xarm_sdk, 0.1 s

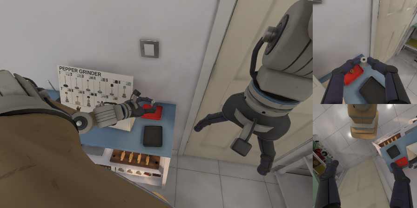R 283 30 406, 0 0 -100, 0 100 0, 126, tips 0 -74 146, 0 74 147. L 391 352 214, 90 -8 -43, -9 -100 0, 11, tips 0 12 146, 0 -16 146. Base. Head 41 49. Camera 73 55 713, 49 43 -76, 66 -75 0
right.set_servo_cartesian([282.5, 29.5, 406.0, -179.9, -0.1, 180.0])
right.set_gripper_position(850)
right.move_thumb(0.0, -74.4, 146.1)
right.move_index(0.0, 73.6, 146.7)
left.set_servo_cartesian([390.9, 352.3, 214.0, -179.8, -64.5, -5.5])
left.set_gripper_position(77)
left.move_thumb(0.0, 12.0, 145.7)
left.move_index(0.0, -16.0, 145.7)
base.move(0.0, 0.0, 0.0)
head.move(41.1, 49.1)

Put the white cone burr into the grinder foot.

right.set_servo_cartesian([283.0, 29.2, 405.9, -179.8, -0.1, 180.0])
left.set_servo_cartesian([391.3, 352.2, 213.6, -179.8, -64.5, -5.4])
left.set_gripper_position(0)
left.move_thumb(0.0, 2.5, 141.6)
left.move_index(0.0, -1.5, 139.9)
base.move(-0.6, 1.2, 0.0)
